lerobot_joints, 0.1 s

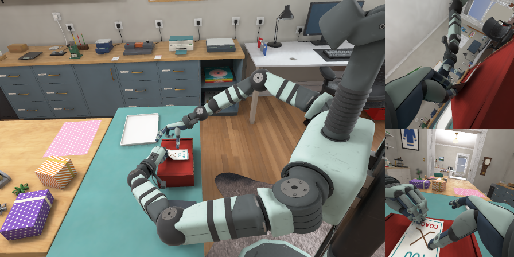R joints 104 11 34 69 -21 -6 -10, 641 46 111, -7 71 -70, 94 29 20, 81, tips 13 -10 103, 20 89 104, 6 90 105, -8 34 56. L joints 73 41 89 66 3 -49 -114, 604 101 95, 22 -68 -70, -11 70 -71, 0, tips 12 -36 104, 14 -44 105, 3 -42 105, -10 -38 101. Torso joints 722. Base. Camera 66 605 788, 48 -63 -60, -81 -59 -4
{"right_j1.pos": 103.9, "right_j2.pos": 11.3, "right_j3.pos": 34.0, "right_j4.pos": 69.1, "right_j5.pos": -21.4, "right_j6.pos": -6.0, "right_j7.pos": -9.8, "right_grip.pos": 100, "right_thumb_x.pos": 13.0, "right_thumb_y.pos": -10.3, "right_thumb_z.pos": 103.2, "right_index_x.pos": 20.1, "right_index_y.pos": 88.9, "right_index_z.pos": 104.4, "right_middle_x.pos": 5.5, "right_middle_y.pos": 89.6, "right_middle_z.pos": 105.4, "right_ring_x.pos": -8.2, "right_ring_y.pos": 34.2, "right_ring_z.pos": 55.9, "left_j1.pos": 72.9, "left_j2.pos": 41.4, "left_j3.pos": 88.6, "left_j4.pos": 66.2, "left_j5.pos": 3.3, "left_j6.pos": -49.3, "left_j7.pos": -114.5, "left_grip.pos": 0, "left_thumb_x.pos": 11.7, "left_thumb_y.pos": -36.0, "left_thumb_z.pos": 103.6, "left_index_x.pos": 14.0, "left_index_y.pos": -44.4, "left_index_z.pos": 104.8, "left_middle_x.pos": 2.6, "left_middle_y.pos": -42.0, "left_middle_z.pos": 105.2, "left_ring_x.pos": -9.7, "left_ring_y.pos": -37.5, "left_ring_z.pos": 100.8, "t1.pos": 721.8, "forward.pos": 0.0, "left.pos": 0.0, "turn_left.pos": 0.0}

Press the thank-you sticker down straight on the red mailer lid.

{"right_j1.pos": 104.0, "right_j2.pos": 11.4, "right_j3.pos": 34.0, "right_j4.pos": 69.1, "right_j5.pos": -21.4, "right_j6.pos": -6.1, "right_j7.pos": -9.8, "right_grip.pos": 100, "right_thumb_x.pos": 12.9, "right_thumb_y.pos": -10.4, "right_thumb_z.pos": 103.2, "right_index_x.pos": 20.2, "right_index_y.pos": 88.7, "right_index_z.pos": 104.5, "right_middle_x.pos": 5.5, "right_middle_y.pos": 89.8, "right_middle_z.pos": 105.4, "right_ring_x.pos": -8.2, "right_ring_y.pos": 33.6, "right_ring_z.pos": 55.6, "left_j1.pos": 72.9, "left_j2.pos": 41.5, "left_j3.pos": 88.6, "left_j4.pos": 66.5, "left_j5.pos": 3.2, "left_j6.pos": -49.2, "left_j7.pos": -114.5, "left_grip.pos": 0, "left_thumb_x.pos": 11.1, "left_thumb_y.pos": -51.1, "left_thumb_z.pos": 96.7, "left_index_x.pos": 16.2, "left_index_y.pos": -30.7, "left_index_z.pos": 98.7, "left_middle_x.pos": 3.5, "left_middle_y.pos": -39.1, "left_middle_z.pos": 103.2, "left_ring_x.pos": -9.3, "left_ring_y.pos": -35.9, "left_ring_z.pos": 100.0, "t1.pos": 721.8, "forward.pos": 0.0, "left.pos": 0.2, "turn_left.pos": 0.0}
